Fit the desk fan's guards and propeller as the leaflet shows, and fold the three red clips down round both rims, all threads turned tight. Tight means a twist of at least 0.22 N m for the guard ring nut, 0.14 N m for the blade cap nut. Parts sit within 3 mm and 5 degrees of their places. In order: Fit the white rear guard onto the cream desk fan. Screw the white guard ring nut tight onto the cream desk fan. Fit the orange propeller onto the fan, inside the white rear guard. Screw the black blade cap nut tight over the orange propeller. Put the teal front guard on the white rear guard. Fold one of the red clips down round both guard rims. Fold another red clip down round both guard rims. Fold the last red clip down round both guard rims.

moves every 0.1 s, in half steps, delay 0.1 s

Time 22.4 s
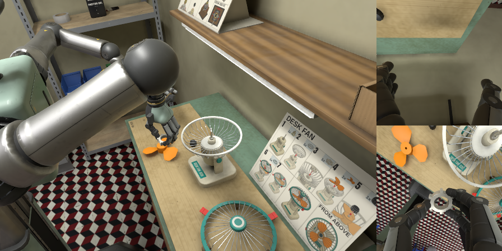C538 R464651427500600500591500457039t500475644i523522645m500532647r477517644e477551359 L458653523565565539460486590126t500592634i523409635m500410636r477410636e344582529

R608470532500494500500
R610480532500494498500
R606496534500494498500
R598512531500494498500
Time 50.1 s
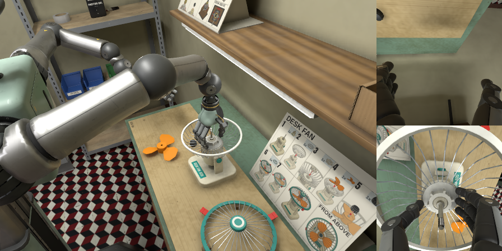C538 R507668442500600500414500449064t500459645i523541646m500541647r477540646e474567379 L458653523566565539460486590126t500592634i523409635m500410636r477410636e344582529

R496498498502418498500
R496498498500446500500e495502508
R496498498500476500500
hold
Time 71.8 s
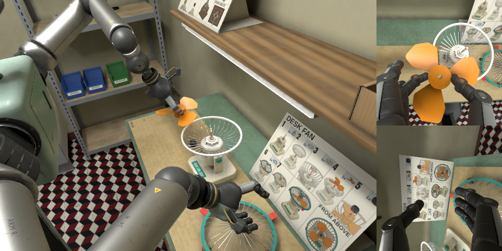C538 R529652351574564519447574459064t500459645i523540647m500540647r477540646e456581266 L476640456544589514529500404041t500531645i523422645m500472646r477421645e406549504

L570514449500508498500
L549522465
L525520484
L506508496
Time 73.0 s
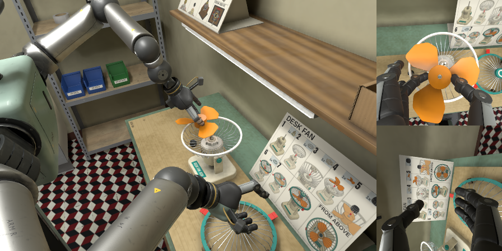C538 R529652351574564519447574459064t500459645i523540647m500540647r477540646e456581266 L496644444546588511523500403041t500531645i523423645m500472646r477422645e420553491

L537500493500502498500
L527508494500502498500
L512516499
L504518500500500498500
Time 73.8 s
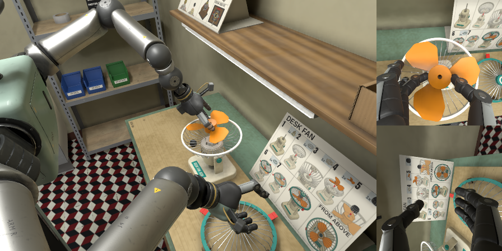C538 R529652351574564519447574459064t500459645i523540647m500540647r477540646e456581266 L504650442547588511522500403041t500531645i523423645m500472646r477422645e425557487

L498518502
L496520502
L496520502
L496518502
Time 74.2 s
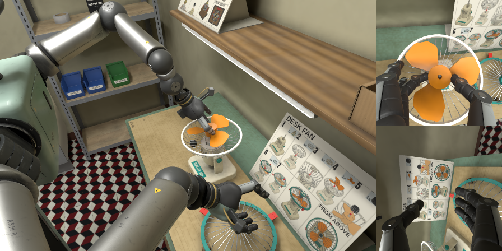C538 R529652351574564519447574459064t500459645i523540647m500540647r477540646e456581266 L504655442547587511522500402041t500531645i523423645m500472646r477422645e426560487

L496518502
L496518502
L496516500
L496510500
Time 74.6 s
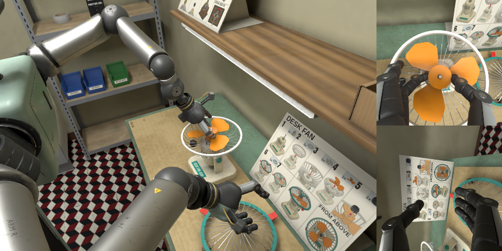C538 R529652351574564519447574459064t500459645i523540647m500540647r477540646e456581266 L504659442547587511522500402041t500531645i523423645m500472646r477422645e427563487

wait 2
L496502502t500489498m500516496r500501500
Lt500492498m500512497
Lt500497499m500504499r500499500
Lt500501500m500499500r500499500
hold
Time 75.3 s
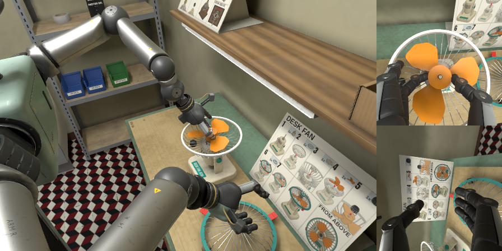C538 R529652351574564519447574459064t500459645i523540647m500540647r477540646e456581266 L504660442548587511522500402043t500532645i523423645m500472646r477421645e427564487

Lt500501500m500499500
hold
L496494502
L496474502
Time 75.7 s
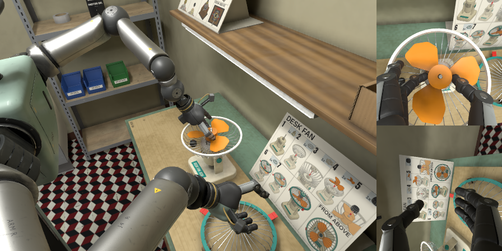C538 R529652351574564519447574459064t500459645i523540647m500540647r477540646e456581266 L504660442547587511522500402045t500533645i523423645m500470646r477421645e427564487

L496450504498498500500
L489438517494490504500
L479442539487478509500t500499500i500488493m500499500r500488493
L467454568479464517500i500482489r500483490
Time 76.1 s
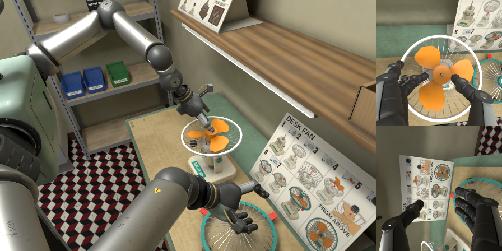C538 R529652351574564519447574459064t500459645i523540647m500540647r477540646e456581266 L502650445545589510527497404045t500533645i523422645m500470646r477421645e425559489

L453472595474452520500i500481488r500483489e454492555
L448490607474444524500i500486490r500488491
L448508607474438526500r500492493
L453534595478438528500i500495496r500494495e480516527
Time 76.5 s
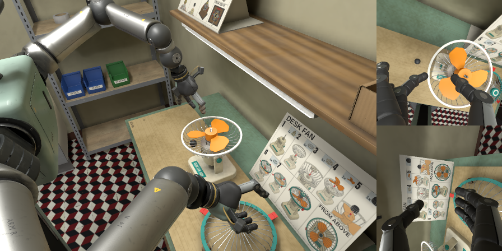C538 R529652351574564519447574459064t500459645i523540647m500540647r477540646e456581266 L492646465527596507562488423046t500533645i523402633m500470646r477402633e415557500

L460560581482440529500e497518510
L471584562486444525500i500498498
L479604541490450523500
L486616523497466516500
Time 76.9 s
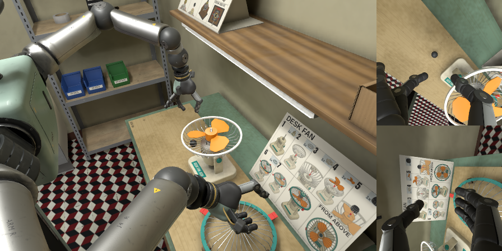C538 R529652351574564519447574459064t500459645i523540647m500540647r477540646e456581266 L485658479508600501589493455046t500533645i523398630m500469646r477398629e412563505

L495616512499484508500
L496610504
L496604502
L498582500500500498500
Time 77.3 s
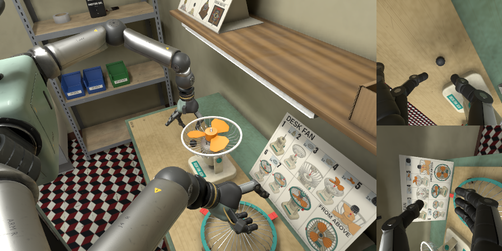C538 R529652351574564519447574459064t500459645i523540647m500540647r477540646e456581266 L483686483499600500595501470046t500533645i523398629m500469646r477398629e419578502

L498554500
L498526502
hold
hold
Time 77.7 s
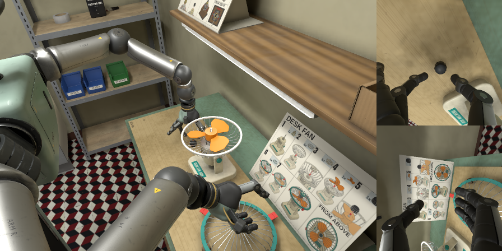C538 R529652351574564519447574459064t500459645i523540647m500540647r477540646e456581266 L483696483500600500595500470046t500533645i523398629m500469646r477398629e420587501

hold
L498512502
L500526502
L500534500
L502534500
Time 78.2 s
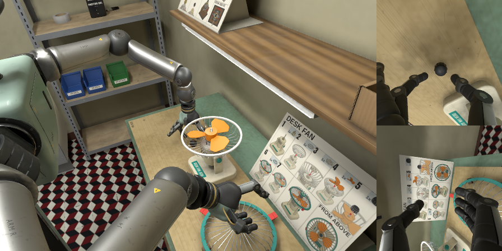C538 R529652351574564519447574459064t500459645i523540647m500540647r477540646e456581266 L483699483500600500595500470046t500533645i523398629m500469646r477398629e421589500

L498532500
L498524502
L498512502
hold
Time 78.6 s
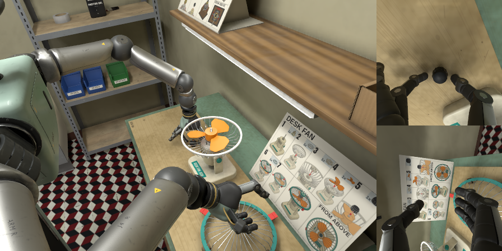C538 R529652351574564519447574459064t500459645i523540647m500540647r477540646e456581266 L484706483500600500595500470046t500533645i523398629m500469646r477398629e422593498

hold
Lt500499500m500501500
Lt500495500m500504500
Lt500492500m500508500
Lm500506500
Lt500492498i500500501m500512497r500502502
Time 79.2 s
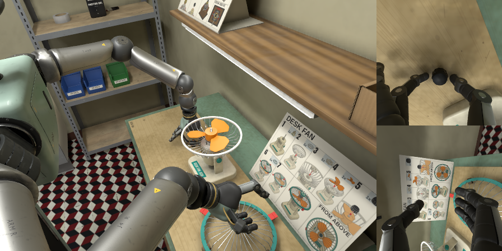C538 R529652351574564519447574459064t500459645i523540647m500540647r477540646e456581266 L484707483500600500595500470039t500529645i523398629m500473646r477398629e422593498

Lt500499500m500500501r500500499
Lm500498501
Lt500488497i500503503m500517495r500501501
Lt500475490i500505504m500536482r500502502
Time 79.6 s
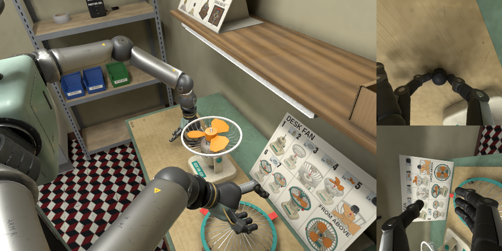C538 R529652351574564519447574459064t500459645i523540647m500540647r477540646e456581266 L484707483500600500595500470031t500525644i523397629m500477646r477400631e422593498

Lt500468484i500507506m500544472r500505504
L496494500500498500500t500472487i500506505m500539477r500507505
L496470500500488500500t500474488i500506505m500537480r500507505
L494440500500474500500t500476490i500507505m500536482r500507505
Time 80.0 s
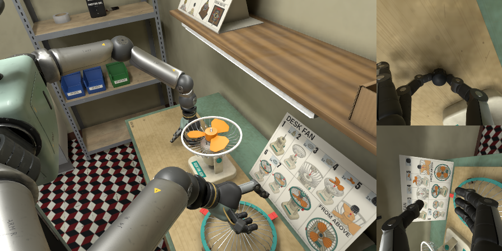C538 R529652351574564519447574459064t500459645i523540647m500540647r477540646e456581266 L484706483500600500596500470024t500522644i523403635m500480645r477405636e422593498

L490414495500446500500t500477491m500534483r500507504
L483400491500422500500r500507504
L477394484500406500500t500478491i500503502m500533484r500505503
L473398480498400500500t500478492i500503502m500532485r500506503e483438513
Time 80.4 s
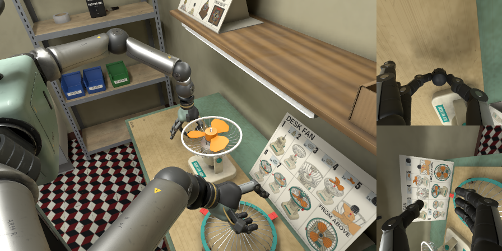C538 R529652351574564519447574459064t500459645i523540647m500540647r477540646e456581266 L482690481500600500600500508024t500522644i523410639m500480645r477414641e418586503

L472408478498396502500t500479492i500503502e488412501
L470414474498396502500m500531485e488414495
L468420472498396502500t500480492m500531486r500503501e486430495
L468422472498396502500m500530486r500503501e484436495
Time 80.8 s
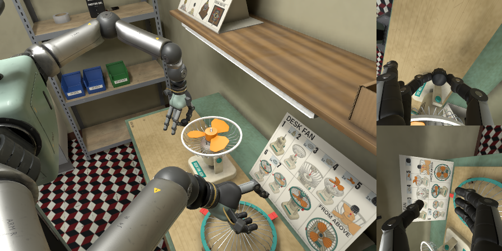C538 R529652351574564519447574459064t500459645i523540647m500540647r477540646e456582266 L477672477500600500573500568025t500522644i523413641m500480646r477419644e413570506

L466426469498396502500t500481493m500529487e482438493
L468428468500398502500e485444489
L468428466500396502500e483442487
L471428464498396500500e481438483
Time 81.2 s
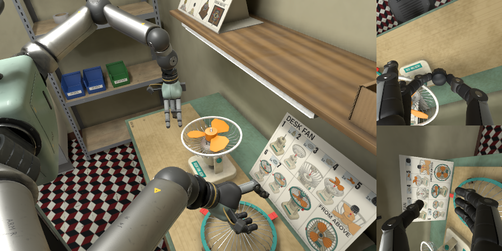C538 R529652351574564519447574459064t500459645i523540647m500540647r477540646e456581266 L471655470500600500504500600025t500522644i523414642m500480646r477422645e409556505

L471428460498396500500e482440479
L473426458498396502500e486444475
L479424452498396502500e488444467
L488422449498396500500e493448461
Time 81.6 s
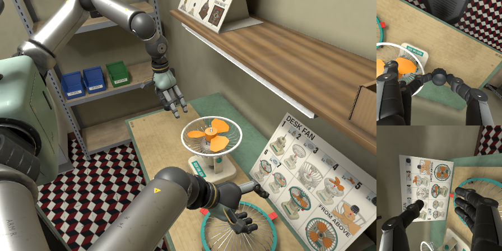C538 R529652351574564519447574459064t500459645i523540647m500540647r477540646e456581266 L465637461500600500426500567025t500522644i523414642m500480646r477422645e405543500

L504422442500398500500e504448448
L526428440498402502500m500528488e521458437
L558450446498414502500
L585476458498428500500
